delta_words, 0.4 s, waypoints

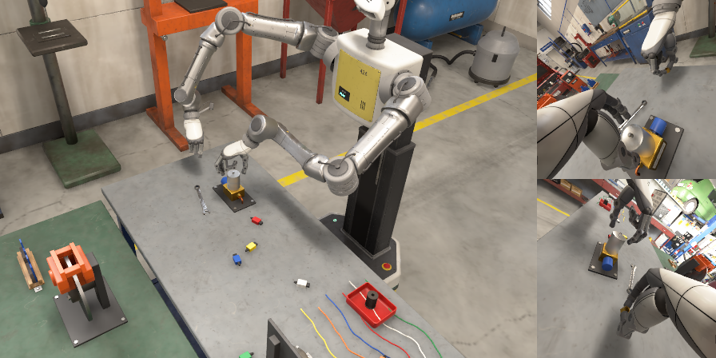R -249 1220 1646, 0 100 0, 19 0 -98, 0, tips 18 40 122, 19 63 124, 7 49 68, -12 47 60. L -100 1170 1481, 0 100 0, 100 0 8, 62, tips 12 -12 134, 26 -90 135, 7 -90 135, -11 -44 71. Base. Camera 1299, 2 63 77, 100 -3 0

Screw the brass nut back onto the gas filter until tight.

R right 3 up 3 near 4t502529484i506474484m500499501r500500500 L right 34 up 57 near 40 tipaway 0 open 1t500501500i500500500m500501500r500500500 B500500500
